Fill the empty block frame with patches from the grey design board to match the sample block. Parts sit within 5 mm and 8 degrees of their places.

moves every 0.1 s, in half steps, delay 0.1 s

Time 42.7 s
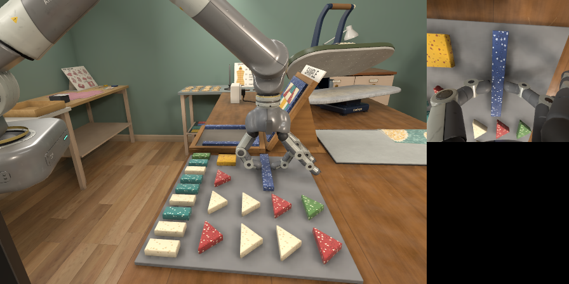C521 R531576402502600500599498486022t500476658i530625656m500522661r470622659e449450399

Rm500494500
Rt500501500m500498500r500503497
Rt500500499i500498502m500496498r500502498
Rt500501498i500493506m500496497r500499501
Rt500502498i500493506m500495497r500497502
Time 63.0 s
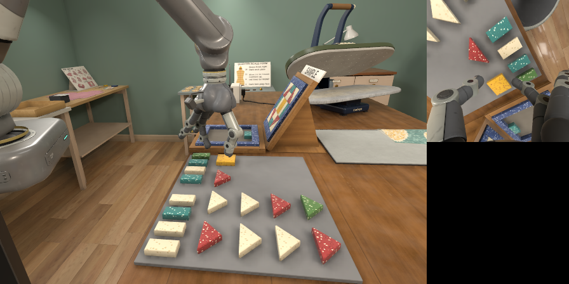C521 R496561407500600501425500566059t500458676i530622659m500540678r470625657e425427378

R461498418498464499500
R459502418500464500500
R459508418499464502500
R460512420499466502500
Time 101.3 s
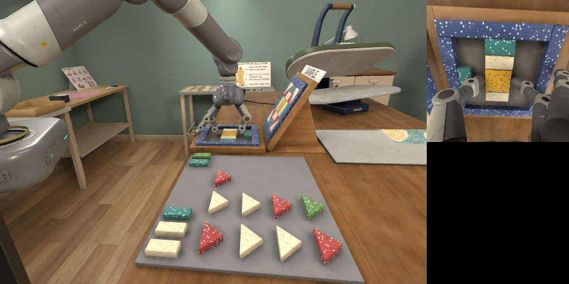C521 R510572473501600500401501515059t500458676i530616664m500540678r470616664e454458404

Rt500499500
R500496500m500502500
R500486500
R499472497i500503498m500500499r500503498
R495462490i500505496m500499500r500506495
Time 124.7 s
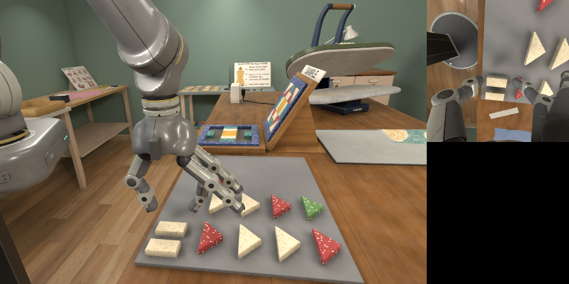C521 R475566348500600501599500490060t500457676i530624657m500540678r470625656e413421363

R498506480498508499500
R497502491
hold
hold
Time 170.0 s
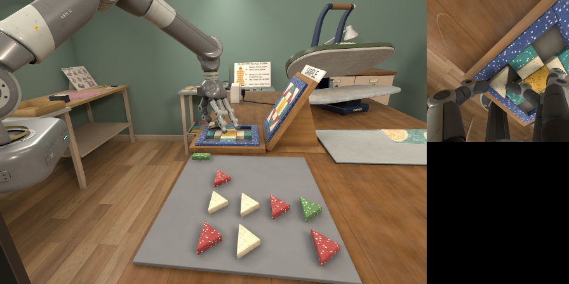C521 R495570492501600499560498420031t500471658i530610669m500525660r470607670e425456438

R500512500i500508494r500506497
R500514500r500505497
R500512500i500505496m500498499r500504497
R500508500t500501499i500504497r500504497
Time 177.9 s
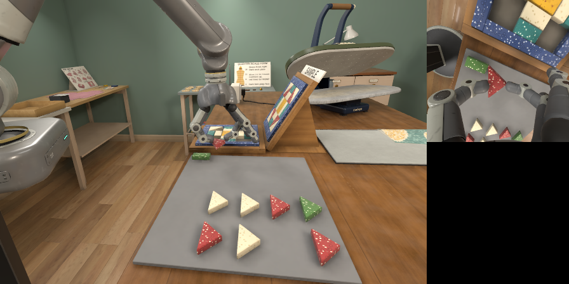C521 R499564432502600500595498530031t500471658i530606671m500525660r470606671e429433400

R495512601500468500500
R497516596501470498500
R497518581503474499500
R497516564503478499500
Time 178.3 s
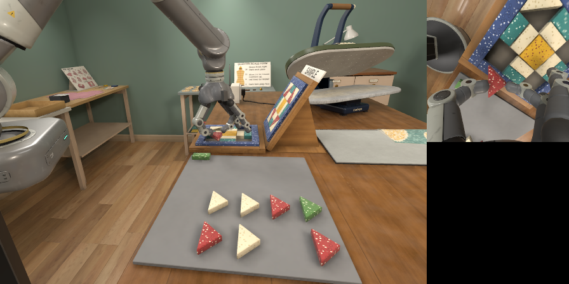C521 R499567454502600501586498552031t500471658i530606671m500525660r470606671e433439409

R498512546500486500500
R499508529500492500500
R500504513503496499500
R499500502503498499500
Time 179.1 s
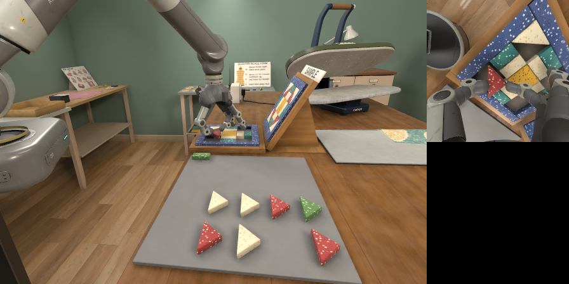C521 R498569464502600502580497560031t500471658i530606671m500525660r470606671e435442412

R502502501t500502499m500496498
R501506503i500501499r500502499
R499510502t500501500i500504498m500497499r500504498
R499512502i500506496r500505496
R500514500500502500500i500506496m500498499r500505496
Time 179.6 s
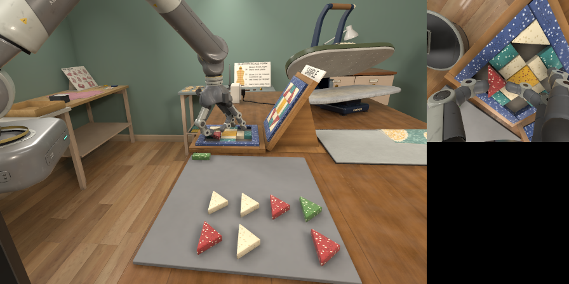C521 R498571464502600502580497560031t500471658i530609669m500525660r470609669e435443413

R500512500i500505496r500506496
R500508500i500505496r500506496
R500506500i500504497r500504497
Ri500504498r500502498
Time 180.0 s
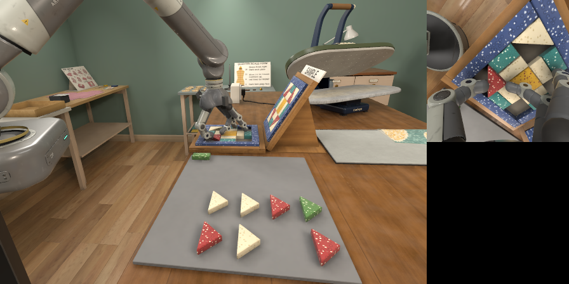C521 R498573464502600502580497560031t500471658i530615664m500525660r470616664e436444413

Rt500501499i500503498r500502498
hold
Rr500502499
Ri500501499
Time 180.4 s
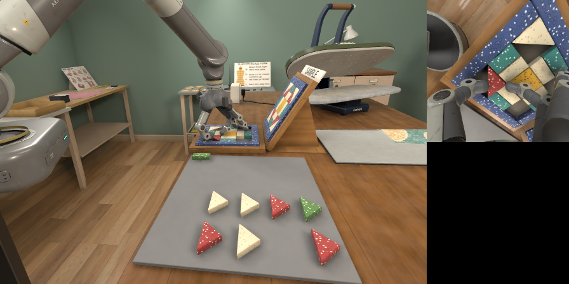C521 R499573464502600502580497560031t500471658i530618662m500525660r470618662e436444413

Rm500499500
Rt500501500r500499501
Rt500499500i500499501m500501500r500499500
Rt500497500m500502500
Rm500503500r500499500
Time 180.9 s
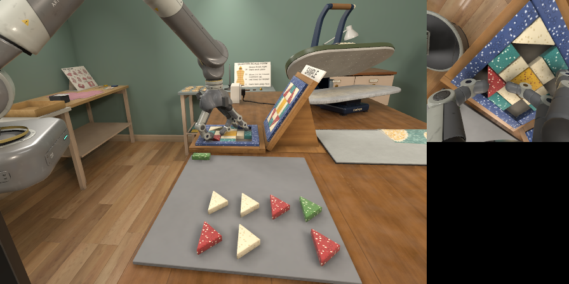C521 R499573464502600502580497560031t500470658i530618662m500525660r470618663e436444413

Rm500503500
hold
hold
R500498500
R500488500
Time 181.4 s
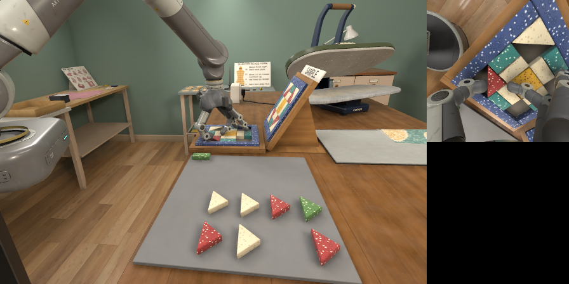C521 R499573464502600502580497560037t500468658i530618663m500528660r470617662e436444413

R499478497i500503498m500501500r500503498
R498468493t500501500i500505496r500505496
R498466485499502502500i500505496r500505496
R500478466497506501500i500503497r500504497
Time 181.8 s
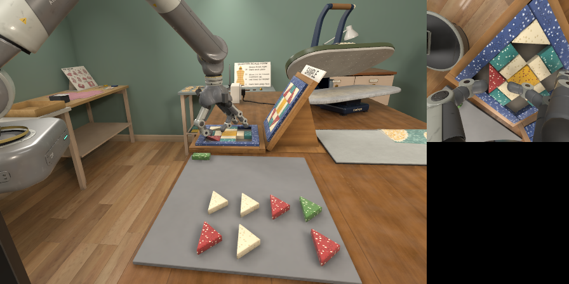C521 R498568463502600502580497560037t500468658i530622660m500529660r470621660e434441411

R500492448498510499500i500503497r500503498
R497500430500512500500
R496500413500516500500i500504496
R495500402500518500500
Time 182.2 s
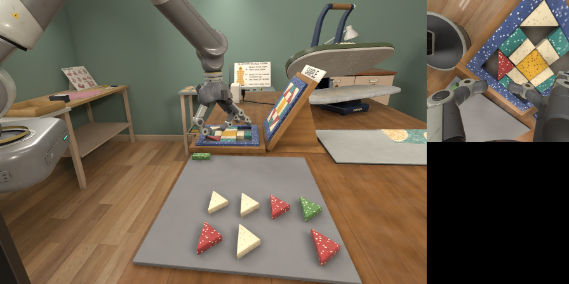C521 R498566450502600501585498553037t500469658i530621660m500529660r470625657e431436404

R496500398499518502500
R496500398499518502500
R496500398500518500500
R496500398500518500500
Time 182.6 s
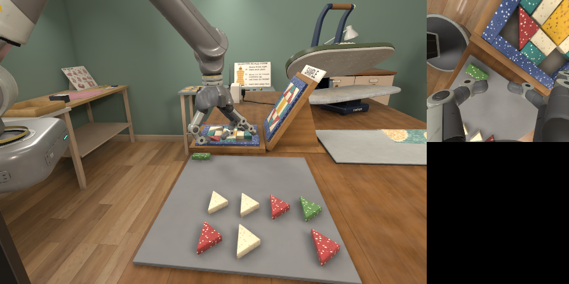C521 R497566428502600501591498540037t500469658i530622660m500529660r470624657e428431395

R496498398499518502500
R496500400499518502500
R496500398500518500500
R496500398498518499500
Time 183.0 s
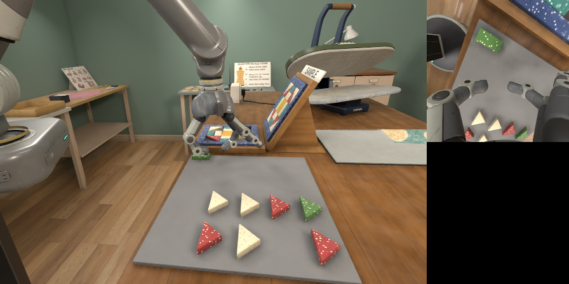C521 R496566405502600501596498527037t500469658i530622660m500529660r470624657e426427386

R496500398497520501500
R496500398499518502500
R496500398500518500500
R496500398500518500500
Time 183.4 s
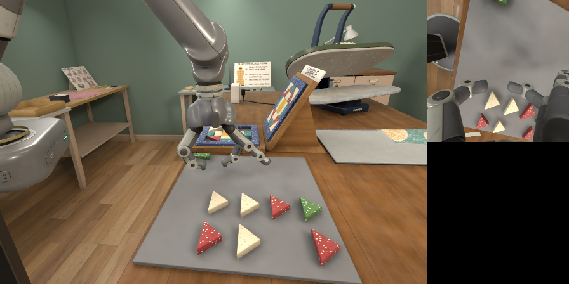C521 R495566383502600501599498513037t500469658i530622660m500529660r470624657e425426379

R496500398500518500500
R496504398498518499500
R496510400498518499500
R497514405499518502500
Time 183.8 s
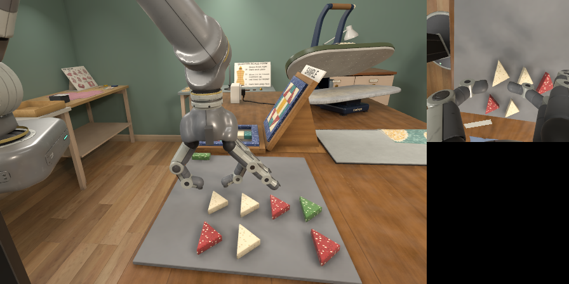C521 R494567360502600500600498499037t500469658i530622660m500529660r470624657e426426372

R498516413499516502500
R497516430498512499500
R496514446498510499500
R499508464
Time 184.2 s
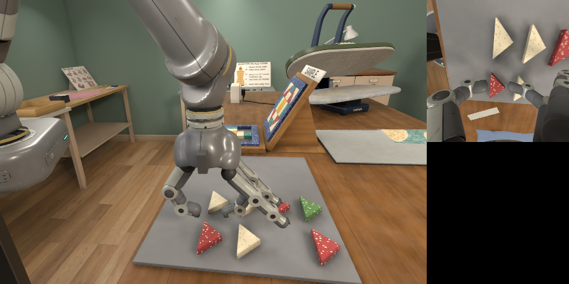C521 R493570342502600500599499488037t500469658i530622660m500529660r470624657e430429366

R502506480500504500500
hold
hold
hold
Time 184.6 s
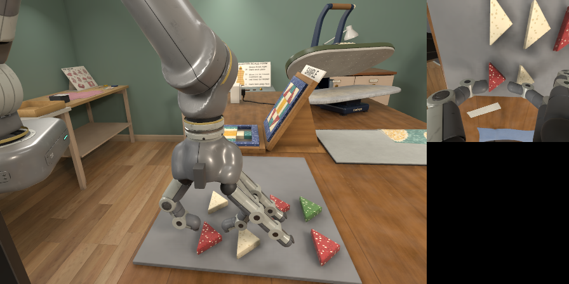C521 R493571338501600500599499485037t500469658i530622660m500529660r470624657e431430365

hold
R498500499
hold
R500500500
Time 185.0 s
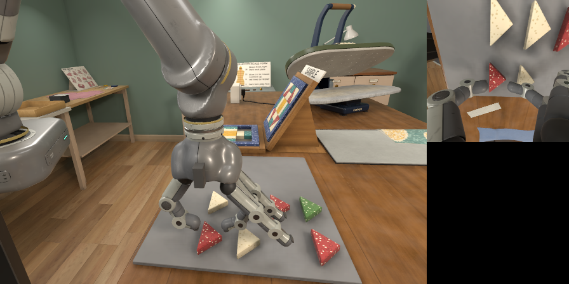C521 R493571338501600500599499485037t500469658i530622660m500529660r470624657e431430365

hold
hold
R500506500
R500512500
R500518500
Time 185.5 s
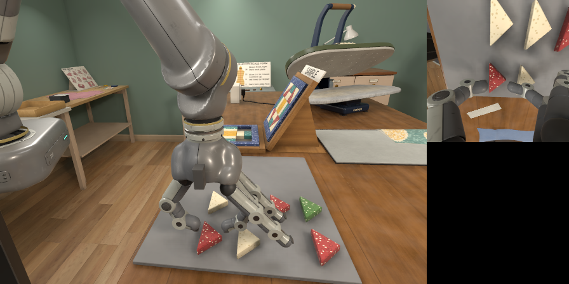C521 R493573338501600500599499485037t500469658i530622660m500529660r470624657e432430364

R500518500
R500512500
R500506500
hold
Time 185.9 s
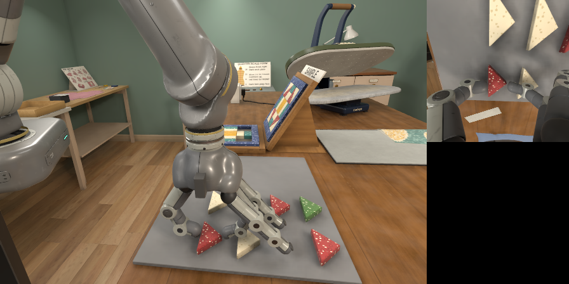C521 R494576338501600500599499485037t500469658i530622660m500529660r470624657e433431364

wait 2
Rt500505500i500503497m500495500
hold
Rm500495500
Rt500499500m500499500
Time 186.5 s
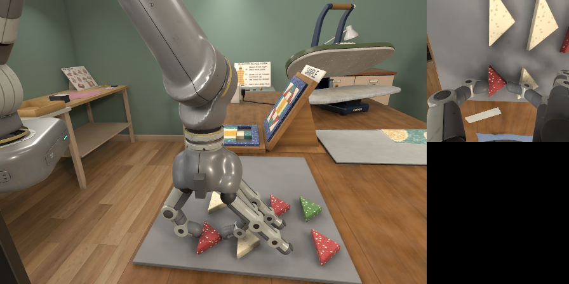C521 R493576338501600500599499485031t500472658i530621660m500526661r470624657e433431364

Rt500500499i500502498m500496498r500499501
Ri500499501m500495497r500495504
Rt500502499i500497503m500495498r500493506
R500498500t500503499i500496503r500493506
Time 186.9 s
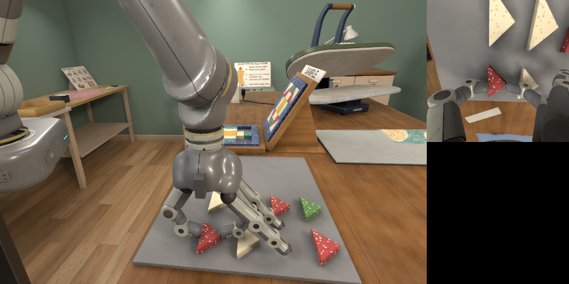C521 R493576338501600500599499485031t500471658i530619662m500525660r470620661e433431364

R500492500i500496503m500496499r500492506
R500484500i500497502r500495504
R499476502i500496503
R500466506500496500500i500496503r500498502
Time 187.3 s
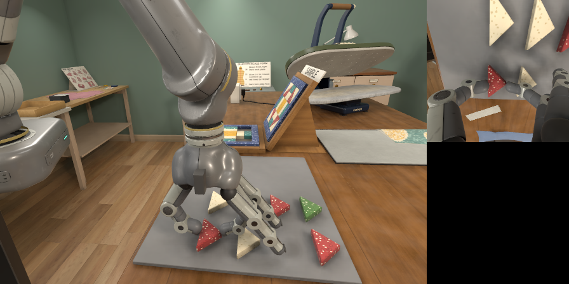C521 R493573338502600500599498485031t500471658i530614665m500525660r470614666e432431364

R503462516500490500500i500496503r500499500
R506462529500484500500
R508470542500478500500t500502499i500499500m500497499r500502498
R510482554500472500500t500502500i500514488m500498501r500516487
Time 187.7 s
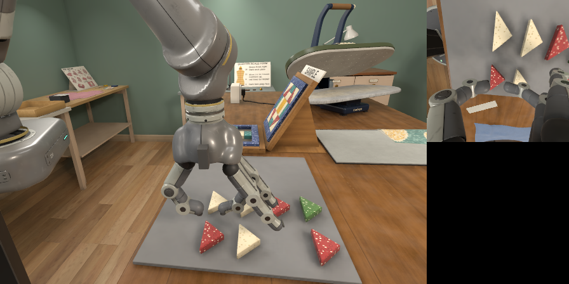C521 R495565345502600500600498497024t500474657i530610669m500521659r470608670e426427367

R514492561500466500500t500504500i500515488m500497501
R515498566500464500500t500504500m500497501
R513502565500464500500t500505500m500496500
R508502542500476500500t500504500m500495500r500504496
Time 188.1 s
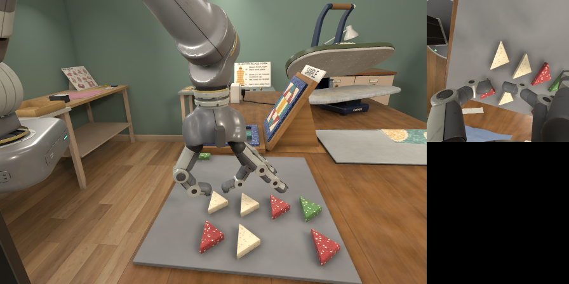C521 R498564359502600500597498524017t500477658i530625657m500517660r470622660e426426370

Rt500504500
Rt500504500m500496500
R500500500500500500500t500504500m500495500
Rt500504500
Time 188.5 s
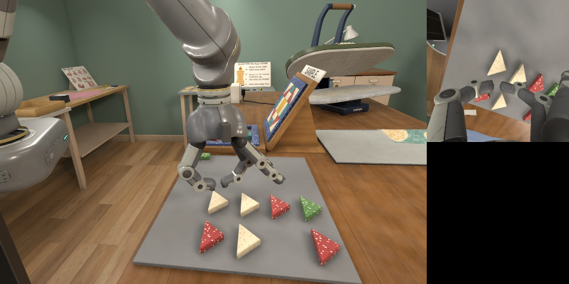C521 R498564360502600500596498528007t500482658i530625657m500512660r470620661e426426371

Rt500504500m500495500
Rt500500499m500503500r500503497
Rt500491500m500514500
Rt500485500m500520500r500503497
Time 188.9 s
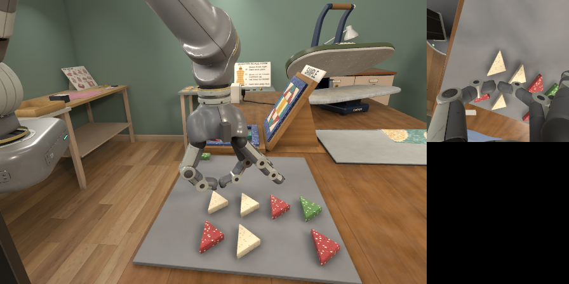C521 R498564361502600500596498528008t500482658i530625657m500513660r470619662e426426371

Rr500503497
Rr500506494
Rt500496500
Rr500507494
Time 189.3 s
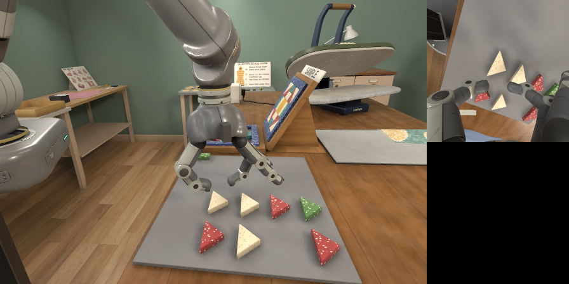C521 R498564361502600500596498528036t500470658i530625657m500529660r470618662e426426371

hold
Rr500503497
R499500497500502500500r500503497
R498502493
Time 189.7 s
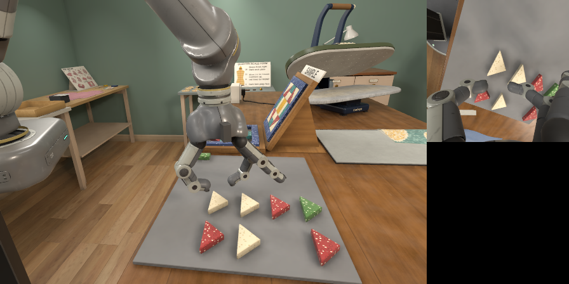C521 R498564360502600500596498527037t500469658i530625657m500529660r470621660e426426371

R497506482500508500500r500505496
R496510472500514500500
R494514460500520500500r500503497
R492516451500524500500
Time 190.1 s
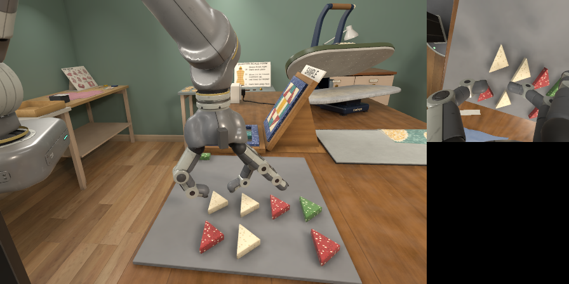C521 R497566354502600500598498518037t500469658i530625657m500529660r470625657e427427369

R492516447500526500500
R492516447500526500500
R494516454500522500500
R495514463500518500500
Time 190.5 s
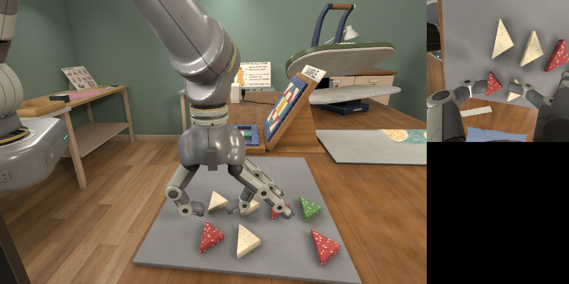C521 R495570343502600500600498499037t500469658i530625657m500529660r470625657e430429366

R497510476500512500500
R498508487500506500500
R497504495500504500500
hold
